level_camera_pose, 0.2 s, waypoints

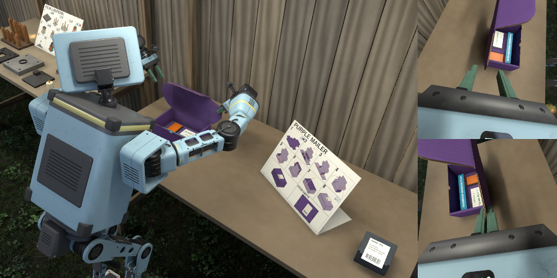R 96 1134 1643, -56 74 37, 58 3 81, 2. L -226 1090 1866, 53 75 -39, -58 -2 -82, 44. Base. Camera 1324, 2 62 78, 100 -4 0
R524784661444574537558503581002 L443772716553575461442498418044 B500500500

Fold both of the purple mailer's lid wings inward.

R524784661444574537558504581000 L448778714553575461443497418020
